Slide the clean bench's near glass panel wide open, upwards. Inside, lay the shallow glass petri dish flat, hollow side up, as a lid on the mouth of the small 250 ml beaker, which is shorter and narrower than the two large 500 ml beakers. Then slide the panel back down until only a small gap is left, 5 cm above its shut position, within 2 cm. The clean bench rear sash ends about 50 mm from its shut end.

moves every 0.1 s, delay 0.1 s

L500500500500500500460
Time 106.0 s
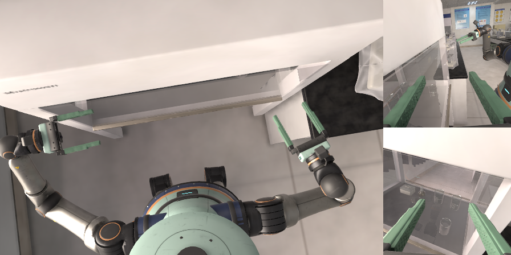C585 R566737283463530588591494541080e619782218 L429735273597508523523500403080e376785213

L500506496496498497460
L499515491490496493460
L497520488486494491463
L497521489485494490500
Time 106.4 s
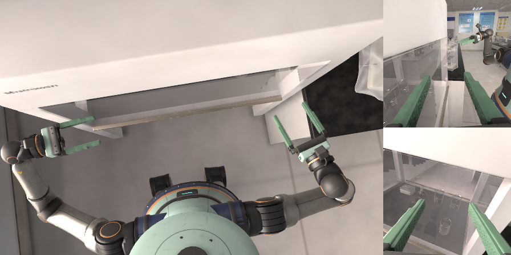C585 R566737283463530588591494541080e619782218 L428740270596504527527489404057e376788208

L497521491486493490500
L496522493486492491500
L495522496486492491500
L494521498486492491500
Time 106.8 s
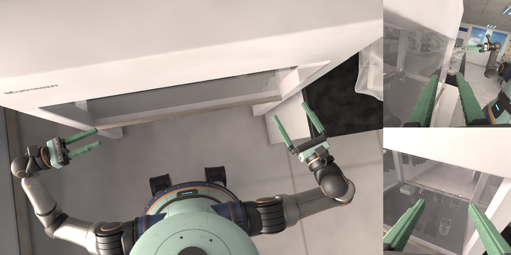C585 R566737283463530588591494541080e619782218 L427749266592498538535464413033e379797193

L494521499486491491500
L494521500487491491500
L493522501487491491500
L492522502487490491500
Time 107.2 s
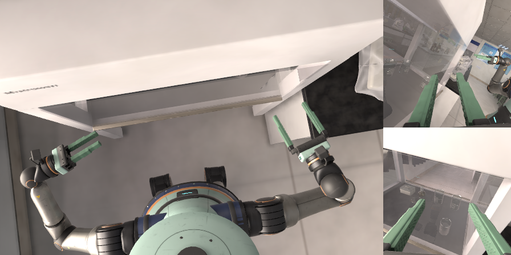C585 R566737283463530588591494541080e619782218 L423760266584494553540440431033e386805178

L492522503488490491500
L492522503488490490500
L492522503488490489500
L491522502489490489500
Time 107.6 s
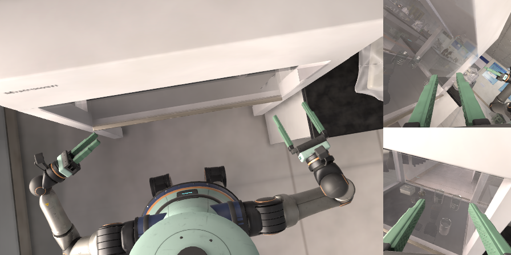C585 R566737283463530588591494541080e619782218 L420769267574494567539423450033e393808168

L491522502489490489500
L490522503489490488500
L491522503490490488500
L491523503490490488500
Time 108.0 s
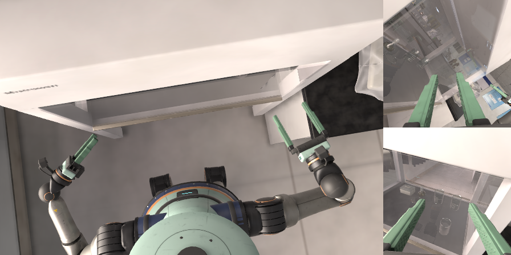C585 R566737283463530588591494541080e619782218 L416778268563494577532411467033e398809161

L491523502490490488500e518503485
L491523502491490488500
L491523502491489488500
L490523502491489488500
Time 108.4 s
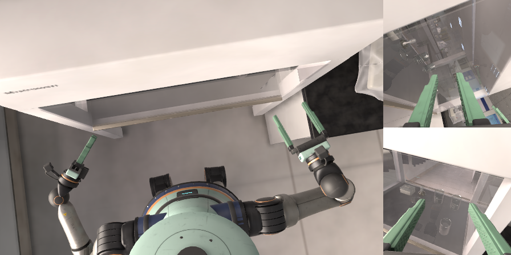C585 R566737283463530588591494541080e619782218 L412788269549495587519403484033e406810154

L490524501491489487500
L490523500492489487500
L493517500494492491500
hold
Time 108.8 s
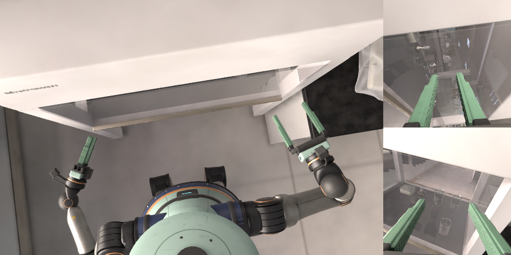C585 R566737283463530588591494541080e619782218 L408798270534499594501400498033e412809148

hold
hold
R500502500 L500502500
R500506500e500506500 L500506500e501505500
R500511500e500511500 L500511500e501512499
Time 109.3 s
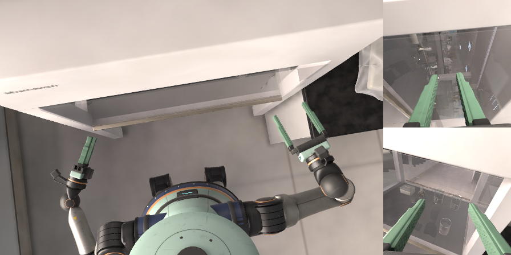C585 R566737283463529588591494541080e619782218 L408799270532500595500400500033e413809147

R500516500e501515500 L500516500e500517499
R500520500e500520500 L500520500e501520499
R500525500e498526499 L500525500e503522500
R500524500e498525499 L500524500e503521500
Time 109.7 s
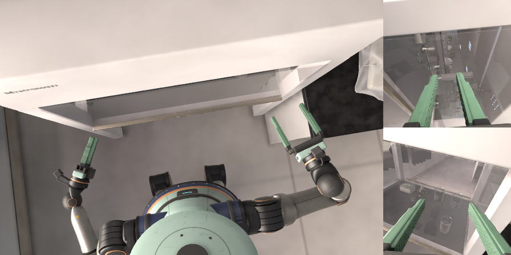C585 R566745283463529588591494541080e618792218 L408807270532500595500400500033e413818147

R500522500e499522500 L500522500e501521500
R500520500e500520501 L500520500e500520499
R500520500e500520500 L500520500e500520499
R500521500e500520500 L500520500e500520500
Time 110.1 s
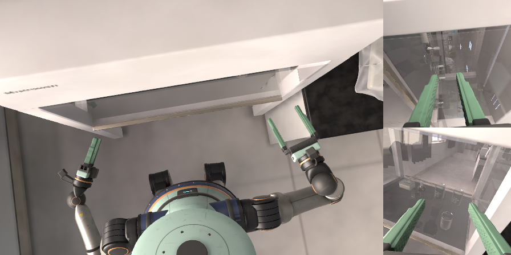C585 R566754283463529588591494541080e618800218 L408816270533500595500400500033e414825147

R500520500e501519500 L500520500e500520499
R500519500e500519500 L500520500e500520499
R500519500e500519500 L500519500e500520499
R500520500e500520500 L500519500e500520500
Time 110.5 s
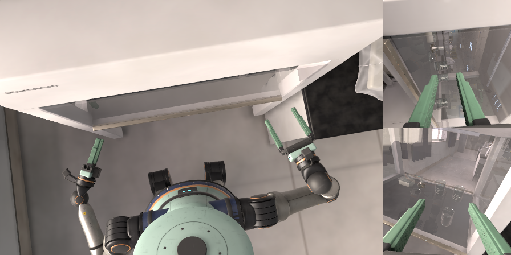C585 R566763283463529588591494541080e618809218 L408825270533500595500400500033e414834147

R500520500e500520500 L500520500e500520500
R500521500e500521500 L500521500e500520500
R500520500e500520500 L500520500e500520499
R500519500e501519500 L500519500e499520499
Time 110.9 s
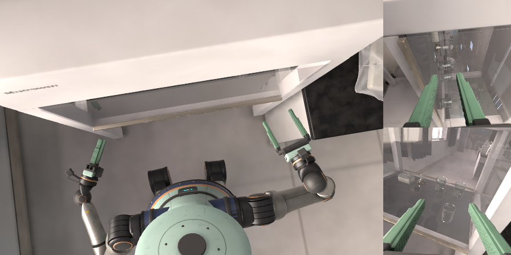C585 R566773283463529588591494541080e618820218 L408835270533500595500400500033e414845147

R500520500e500519500 L500520500e500520500
R500520500e500520500 L499520500e500520500
R500519500e500519500 L500519500e500520500
R500518500e501517501 L500518500e499519499
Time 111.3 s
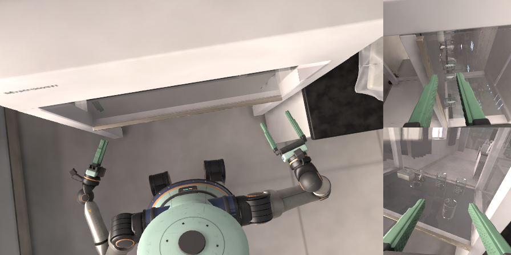C585 R566781283463529588591494541080e618826218 L408843270533500595500400500033e414852147

R500515500e503513501 L500515500e497518499
R500509500e503508501 L500509500e497513499
R500504500e502503501 L500504500e498506499
hold
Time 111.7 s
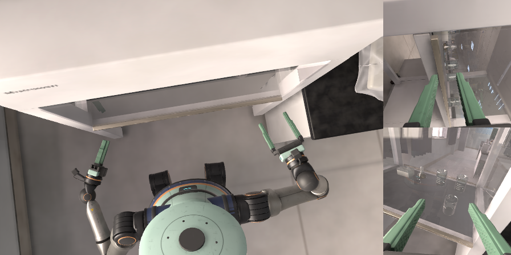C585 R566787283463530588591494541080e619832218 L408849270532500595500400500033e413859147

hold
R500500500
hold
L500501501
L499505510
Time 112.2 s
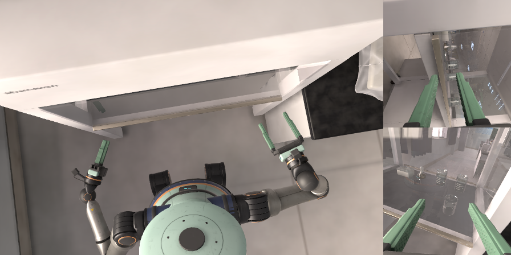C585 R566787283463530588591494541080e619832218 L408849270533500595500400500033e412859147

L498509521500499500500
L497508524
L497505521
L497503517
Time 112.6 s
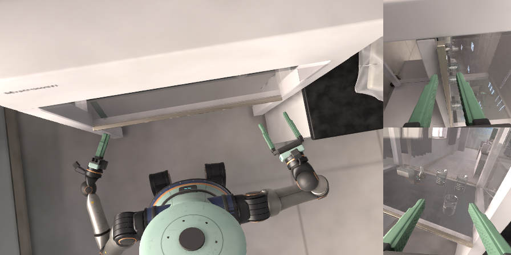C585 R566787283463530588591494541080e619832218 L407852278532500595500400499033e409862153

L497501514
L498500509
hold
hold
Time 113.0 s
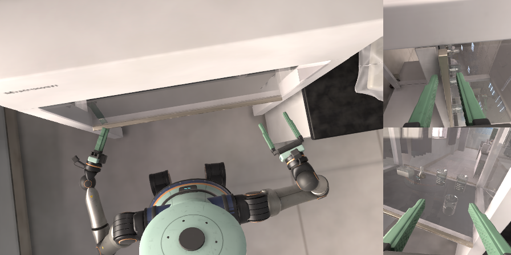C585 R566787283463530588591494541080e619832218 L406853283532500595500400500033e405863158

L500500502
L500500504
L500501503
hold
hold
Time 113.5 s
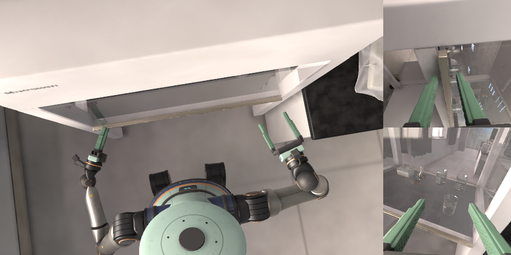C585 R566787283463530588591494541080e619832218 L406853284532500595500400500033e405863159

hold
L500500500500500500467
hold
hold
hold
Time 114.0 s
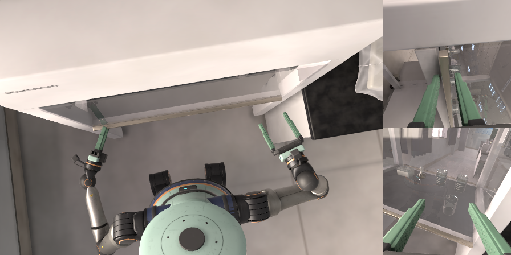C585 R566787283463530588591494541080e619832218 L406853284532500595500400500022e405863159

hold
L499498500500500499500
L500491500
L500479500
